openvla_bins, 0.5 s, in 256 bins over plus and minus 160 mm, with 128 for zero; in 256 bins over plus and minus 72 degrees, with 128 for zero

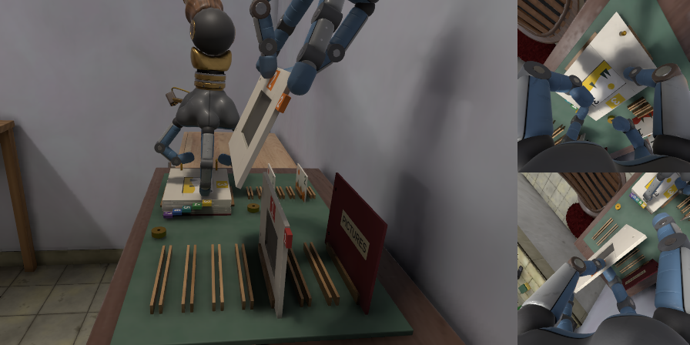R 24 -124 448, -46 85 24, 88 40 27, 0, tips 0 -9 178, 116 0 177, 0 10 178, -116 0 177. L -112 7 775, -9 94 32, -14 -33 93, 101, tips 0 61 179, 34 0 132, 1 -60 181, -35 0 132. Base. Camera 1217, 5 -94 -34

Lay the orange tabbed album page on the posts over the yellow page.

128 128 128 128 128 128 0 128 128 128 128 128 128 128 128 128 128 128 128 128 103 118 132 150 118 134 128 128 128 128 128 128 127 130 127 128 128 128 128 128 128
